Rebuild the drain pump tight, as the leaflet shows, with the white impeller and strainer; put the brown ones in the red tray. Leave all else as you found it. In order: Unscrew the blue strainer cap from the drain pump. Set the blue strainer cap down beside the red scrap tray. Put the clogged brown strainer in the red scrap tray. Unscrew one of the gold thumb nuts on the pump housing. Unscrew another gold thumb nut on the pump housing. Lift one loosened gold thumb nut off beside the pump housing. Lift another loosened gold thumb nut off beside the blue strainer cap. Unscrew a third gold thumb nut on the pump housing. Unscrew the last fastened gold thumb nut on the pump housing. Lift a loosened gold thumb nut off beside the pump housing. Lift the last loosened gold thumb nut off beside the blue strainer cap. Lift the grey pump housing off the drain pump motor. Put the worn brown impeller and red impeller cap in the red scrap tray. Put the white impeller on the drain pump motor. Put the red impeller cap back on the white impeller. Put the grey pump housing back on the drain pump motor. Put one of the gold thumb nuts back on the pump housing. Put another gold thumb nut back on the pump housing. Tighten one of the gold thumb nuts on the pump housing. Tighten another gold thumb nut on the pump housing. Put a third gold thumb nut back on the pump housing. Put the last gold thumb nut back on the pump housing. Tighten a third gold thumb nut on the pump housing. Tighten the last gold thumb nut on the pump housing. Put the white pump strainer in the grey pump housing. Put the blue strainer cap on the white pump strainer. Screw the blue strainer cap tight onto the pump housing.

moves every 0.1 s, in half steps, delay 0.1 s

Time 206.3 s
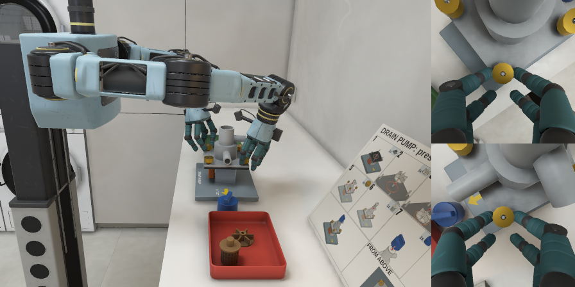C520 R531593467477597512546500589023t518481631i519520631m481517631r481482631e487529409 L496593497521597485442500419022t519519631i519480632m481483631r481517631e471537580

R497500497500510500500t500525487i500462478m500466479r500534480 L499500501500512500500t500469482i500545468m500542470r500458470e499490504
R493500493500544500500t500537476i500449458m500455460r500546461 L504500507501546501500t500463476i500550457m500544461r500456461
R487500488500582500500t500536476i500450457m500463465r500537466e486490442 L510500513501584501500t500467480i500547463m500532473r500468473
R483498486500610500500t500534478i500451460m500467470r500534470e479484427 L516500512500608500500t500470482i500545467m500529476r500471476e485492519
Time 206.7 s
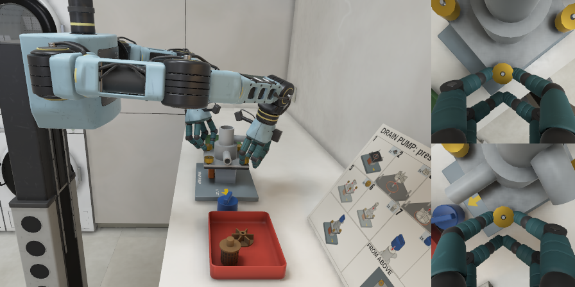C520 R531593466478597514554500584018t518483630i519518631m481504626r481495626e487529406 L496593497519597483434500425018t519517630i519482631m481496626r481505626e471536581

R481498488501614501500t501533480i500452462m500468472r500533472e475484428 L517500511499612499500t499471483i500544469m500528478r500472478
R486498492501582501500t501532480e481490451 L513500507499580499500t499471484i500543470m500527479r500473479
R493498496501544501500e490496476 L506500503499542499500i500542470
Re497498494 L501500501500516500500t499471484i500542471r500473480
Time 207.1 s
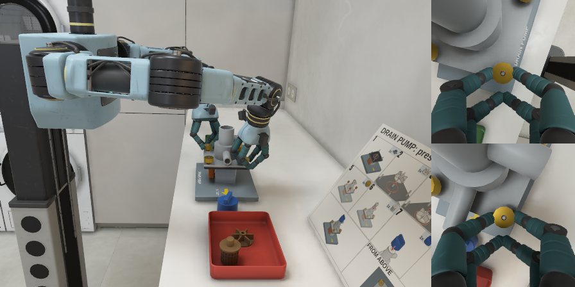C520 R528593464491597524593499538018t517484630i519519631m481504626r481495626e483526394 L499593499506597475403500476019t520517630i519482631m481495626r481505626e468534584

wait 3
Rt502525487i500460475m500474481r500526481 Lt499477489i500535480m500522485r500478485
Rt501509497i500484495m500490495r500510495 Lt499492497i500513495m500508496r500492496
Rt500499500i500501500m500501500r500499500 Lt500501500i500499500m500499500r500501500
Rt500497500i500503500m500503500r500497500 Lt500503500i500497500m500497500r500503500
